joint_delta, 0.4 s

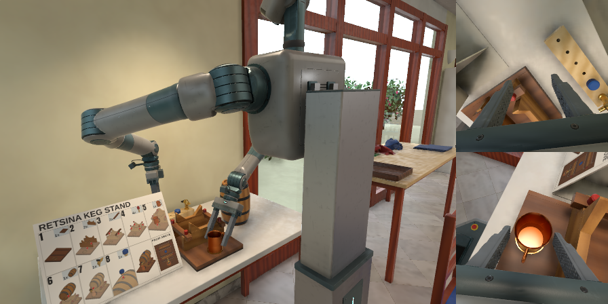R joints 59 13 -120 106 -140 33 13, 318 135 66, -12 56 -82, 98 21 0, 80. L joints 75 40 -103 89 84 -69 -66, 599 252 161, -9 -5 -99, 89 -45 -6, 72. Torso joints 919. Base. Camera -463 671 636, 77 -60 -21, -62 -78 -3

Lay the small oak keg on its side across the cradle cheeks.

R613567442588689308426505 L487359517419562463437517 B500500500
